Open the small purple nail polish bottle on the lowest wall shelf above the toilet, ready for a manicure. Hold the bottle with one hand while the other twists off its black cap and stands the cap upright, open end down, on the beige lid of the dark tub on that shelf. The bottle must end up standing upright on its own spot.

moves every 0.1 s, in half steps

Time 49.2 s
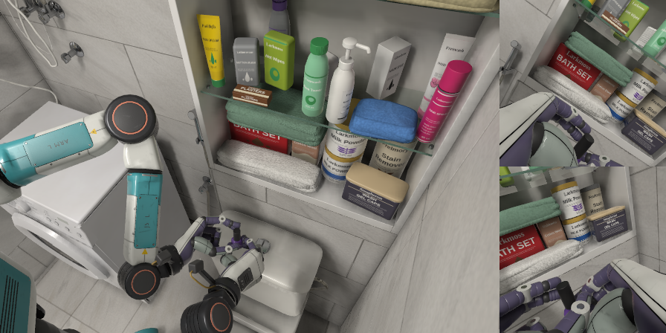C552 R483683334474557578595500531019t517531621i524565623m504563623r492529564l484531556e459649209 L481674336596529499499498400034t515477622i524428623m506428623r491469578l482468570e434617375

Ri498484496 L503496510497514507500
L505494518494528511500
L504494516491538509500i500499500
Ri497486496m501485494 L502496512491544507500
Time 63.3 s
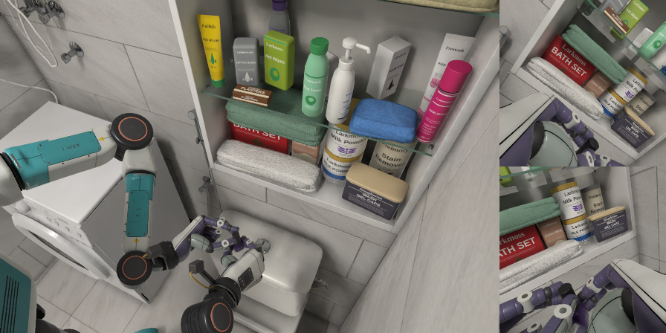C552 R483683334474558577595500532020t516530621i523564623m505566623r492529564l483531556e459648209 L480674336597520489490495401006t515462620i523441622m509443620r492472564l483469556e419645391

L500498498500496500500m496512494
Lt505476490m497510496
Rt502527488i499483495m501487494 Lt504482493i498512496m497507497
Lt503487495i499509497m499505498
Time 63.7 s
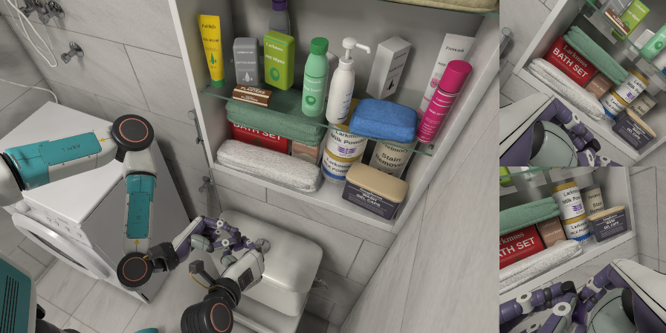C552 R483683334474558578595500531020t517529621i524564623m506565623r492529564l483531556e459648208 L480674336597520490491495401005t515462621i523442622m506443621r492472564l483469556e419646390

Lt501496498i500503499m500502499r500500499
Rt501527489i497483495 Lt500500499i500499500m501500500r500500501l501500500
Lt500500499m501499499r499500500l500500499
Lt500500499i500499500r500500499l499500500
Lt500500499i500499500m500499499r500500499l500500501
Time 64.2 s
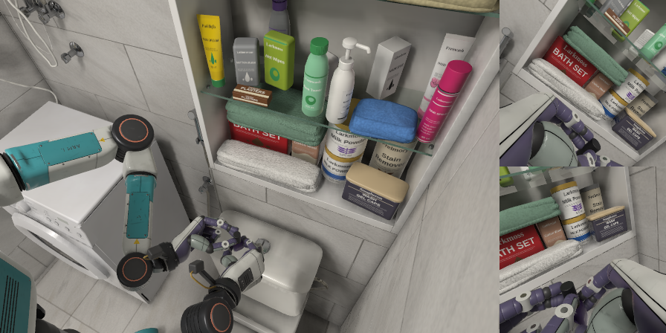C552 R483683334474557578595500531020t517530621i524564623m507566623r492529564l483531556e459648208 L480674336597520490491495401009t515465620i523440622m507441620r492472564l482469556e419646390

Lt500502499i500497500m500497500l500500501
Lt500507501i500492501m500491502r500500503l501501504
Lt500510502i500491501m500489503r500501505l500500508
Lt500507502m499491503r500498509l500501508
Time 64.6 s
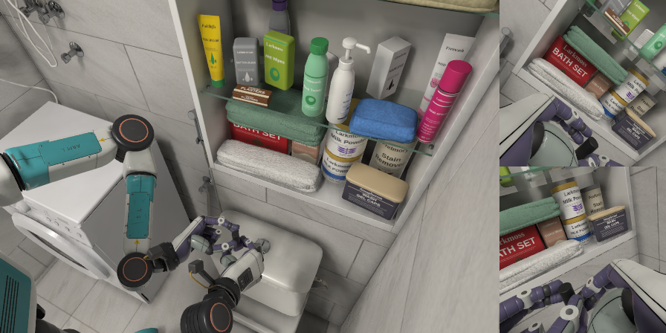C552 R483683334474557578595500531020t516529622i524563623m507565623r492529564l483531556e459649209 L480674336597520490491495401025t515472621i523432623m507432622r492472569l483470561e420646390

Rt501528488 L500500500500502500500t500503501i500498500m499497501r500499506l500499509
L502500502502514500500r500499504l500499505
L503498504502528500500r500499503l500498504
L501498508502540500500m500501500r499499503l500498504
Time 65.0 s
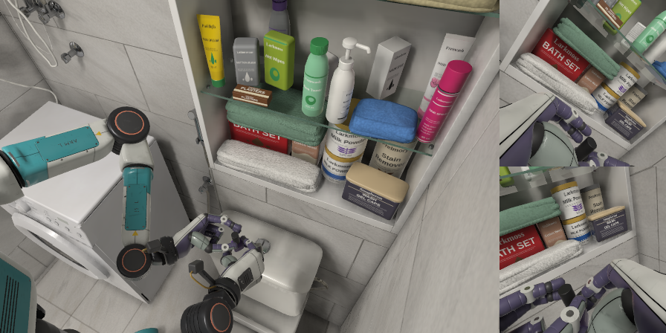C552 R483683334474557578595500531020t515529621i524563623m507566623r492529564l483531556e459649209 L481674335595520476476496403027t515473622i523431623m506431623r492470575l482468567e417643394

L501498508502550500500l500499502
L501500508502554500500r499499502l500499502
L501500508502558500500r500499501l500500502
L503498510502560500500
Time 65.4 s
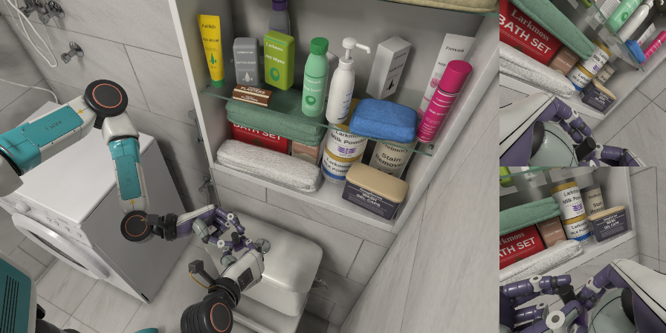C552 R483683334474557578595500531020t514529621i524563623m507566623r492529564l483531556e459649209 L481674336578520440439498421027t515473622i523431623m506432623r491469578l482468570e404632408

L503498510502560500500
L505498507502556502500
L505498505504552501500e457478523
L505498505502546500500
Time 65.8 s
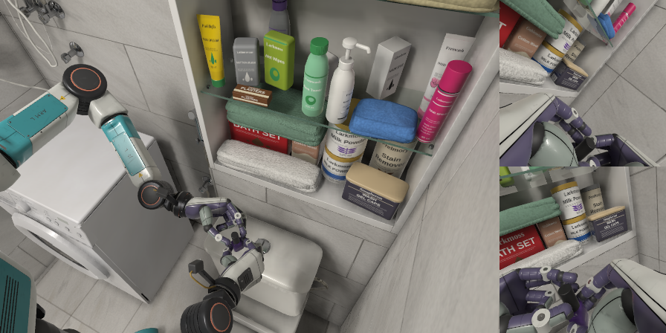C552 R483683334474558578595500531020t514529621i524563623m507566623r492529564l483531556e459648209 L481674336548521415413499451027t515473622i523431623m506432623r491469578l482468570e391626416

L503502506502536500500
L501504506502520502500
hold
hold
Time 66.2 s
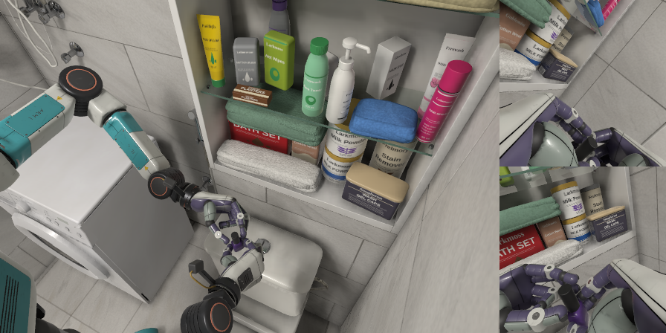C552 R483683334474558578595500531020t514529621i524563623m507566623r492529564l483531556e459649209 L481674337536522409407499463027t515473622i523431623m507432623r491469578l482468570e388627417

hold
Lt500499500i500501500m500501500
Lt500496500i500504500m500504500
hold
Lt500496500i500504500m500505500
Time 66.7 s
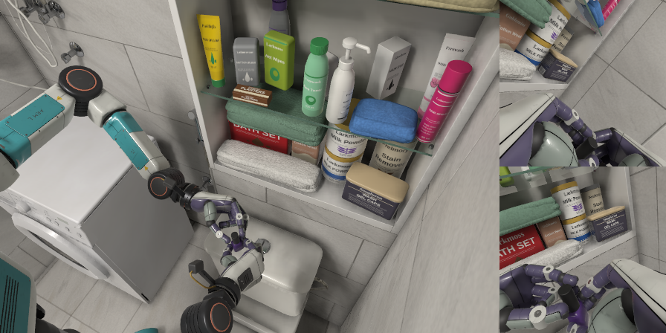C552 R483683334474558578595500531020t514529621i524563623m507566623r492529564l483531556e459649209 L481674337536522409407499463020t515470622i523435623m507435623r491469578l482468570e388627417

Lt500496500i500505500m500505500
Rt504528488i498485495 Lt500496500m500505500
Lt500496500i500504499m499500500
Lt500501500i500504499m500499500
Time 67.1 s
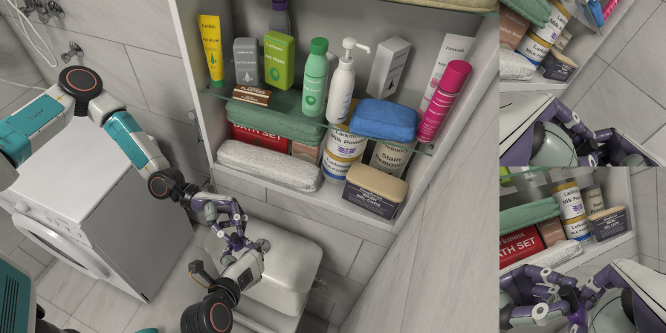C552 R483683334474558578595500531020t514529621i524563622m507566623r492529564l483531556e459648209 L481674337536522409407499463014t515467622i524439623m506437623r491469578l482468570e388627417

Lt500500499i500499500m500502499
Lt501488496i499504499m500509497r500501498l501500499
Lt503475490i498510498m499514495r500501496l501501496
Lt504469485i498516495m499517492l502501496
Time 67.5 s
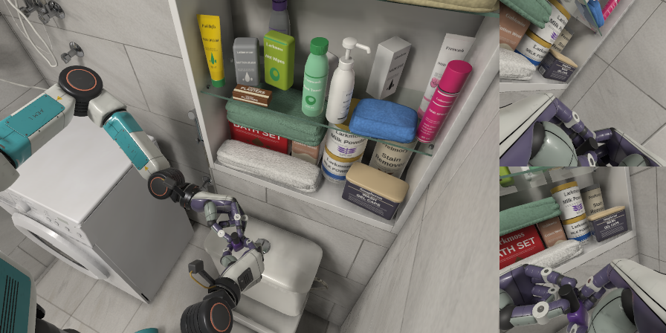C552 R483683334474558578595500531020t514529621i524563622m507566623r492529564l483531556e459648209 L481674337536522409407499463011t515465621i523440622m506438623r491469576l482468568e388627417

Li498516495m499517491r500501496l502501496
Lt504471485i497517494m498518491r500501496l502500496
Li497516495r500501496l501500496
Rt506528488i497485496m498485494 Lt505471485r500501496l501501496
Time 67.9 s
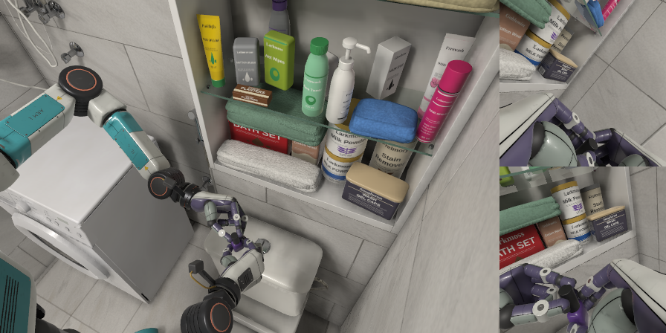C552 R483683334474558578595500531020t514529621i524563622m507566623r492529564l483531556e459648208 L481674337536522409407499463009t514465621i523441622m503440622r492470572l483469563e388627417

L500500498500498500500r500501496l501501496
L497498496498488500500
L495498495498474500500m503515493r500501496l500500498
L493500493498466500500
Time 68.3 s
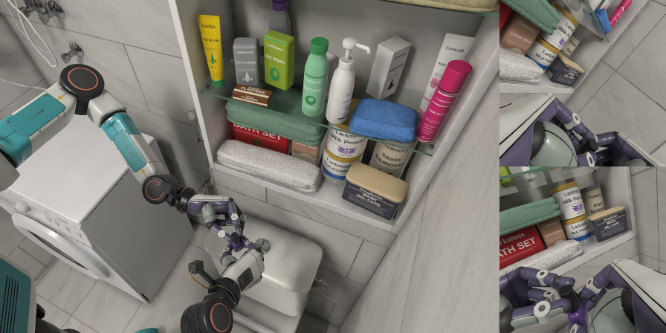C552 R483683334474558578595500532020t514529621i523563623m506566623r492529564l483531556e459648208 L481674337547521415413498451009t514465621i524441622m503441622r492472569l484470559e389626417

L495500493498464498500r500501496l500499499
L495500495498462498500
L495500493498462500500t505470485i497516494m501516493r500500497l500499499
Ri498484495m500490496 L493500491498464500500t503486493i498508497m501508497
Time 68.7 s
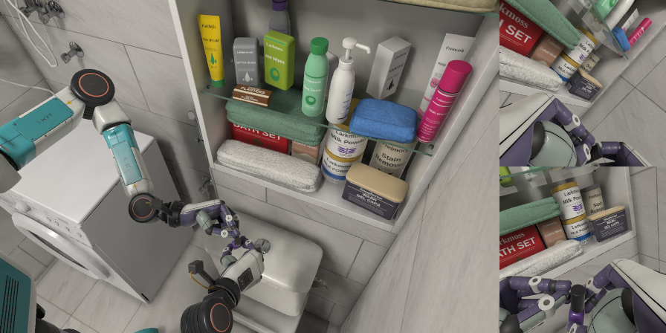C552 R483683334474557578595500531019t516529621i524563623m505563622r492529564l483531556e459648208 L481674336569520431430498429000t516452617i524447621m507448620r492472566l483469557e396628414

L493500491498466500500t503485493i498509497m500509497r500499498
L497500494498478500500t502484491i497510496m498509495r500499498e531514479
Lt499509505i500501500m499495503r499497512l499499514
Lt499505504i500502499
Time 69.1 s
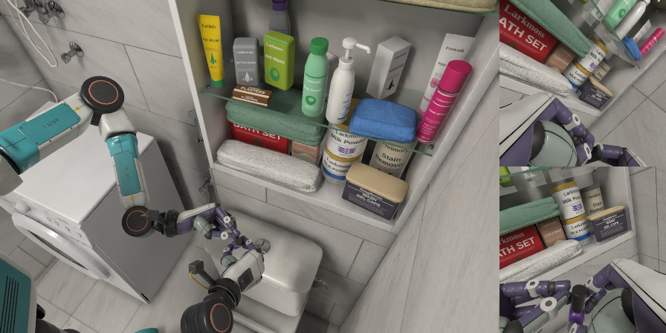C552 R483683334474557578595500531018t515530621i525564623m505563622r492529564l483531556e459649208 L481674336578519440439497421000t516454619i524445621m506447621r492471571l483469563e401631410

Lt499504504
L498498500t500500501m500501500l500499504
L496498503t501492497i498506498m500507497r500501496l501500498
L492498503502500500500t501488493i497509497m499509495r500501497
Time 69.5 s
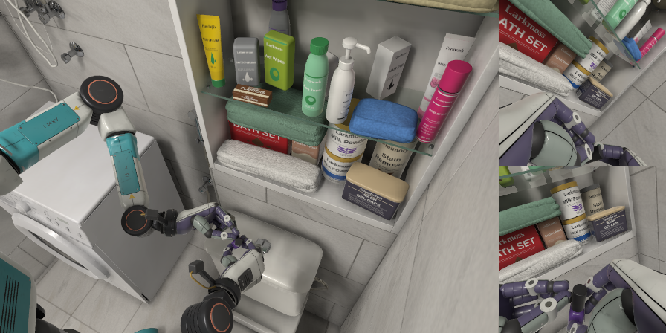C552 R483683334474557578595500531018t515530621i525564623m505562622r492529564l483531556e459649208 L480674336578520440439497421000t516454620i524446621m506446622r491469577l482468568e401631410

R500500500t504526489i496482495 L494496501510500502500t501495496i498504499m499504497
R500500498 L497492494519500503500t500508500i500494501m500493500r500500501l500500502
L499490490525500504500t500518503i500489502m501488501r500499502l500499502
L499492492525498504500t500518503m501487501l500499502e526470486
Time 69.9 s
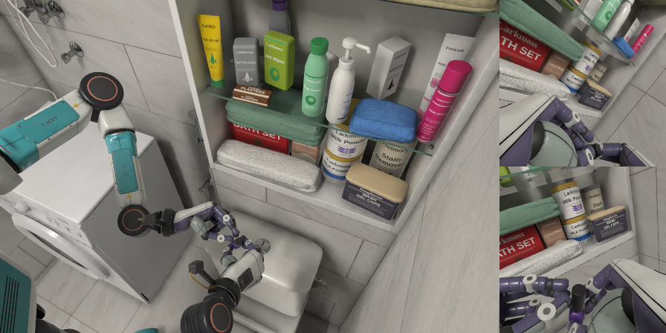C552 R483683334474557578595500531018t515530621i525564623m505562622r492529564l483531556e459649208 L480673335577530444439507421009t515463621i524439622m506439622r491469577l482468569e403628410

L499492492525498504500i500490501m500490501l500499502e541450474
L499492490525500504500t500506501e547436465
Rm501492497 L499492490523500505500e543434465
Re500500498 L499494492521500505500e537444464
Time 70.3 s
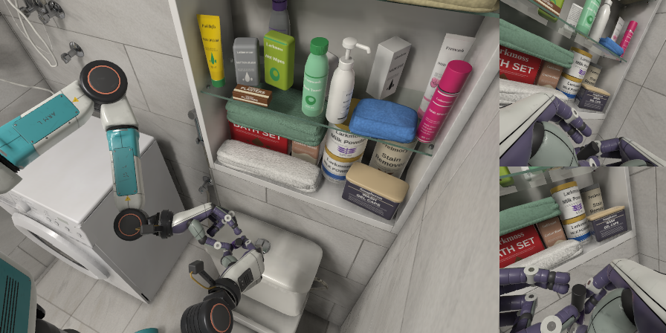C552 R483683334474558578595500531018t515530621i525564623m506563622r492529564l483531556e459649208 L479672334576542451439519423026t515473622i524432623m506432623r491468578l482468570e412615403

L499494496513500504500e521464477
Rt504524490i497483495m500493498 L500498498504498501500
Rt503518493i497486496m500497499
hold
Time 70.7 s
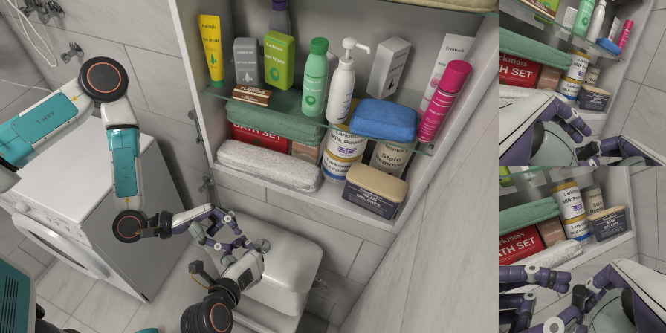C552 R483683334474558578595500531018t515530621i525564623m506563622r492529564l483531556e459648208 L479672334576545453440522423026t515473622i524432623m506432623r491468578l482468570e415611400

Li500501500m500501500
L506502497
L511506494
L513508494
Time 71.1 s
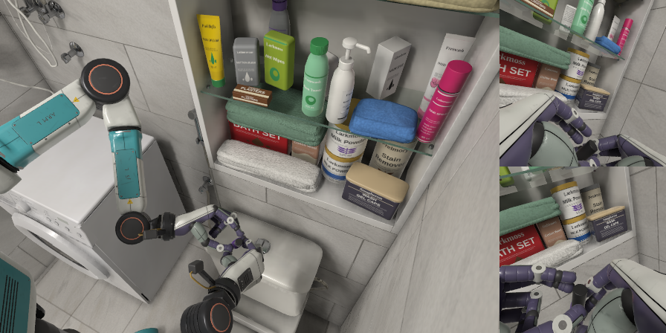C552 R483683334474558578595500531019t515530621i524564623m506563622r492529564l483531556e459648208 L481673333576545453440522423025t515473622i524433623m506433623r491468578l482468570e416612399

L509506495
L504504497
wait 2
Lt500498500m500501500
Lt500494500i500503500m500504500
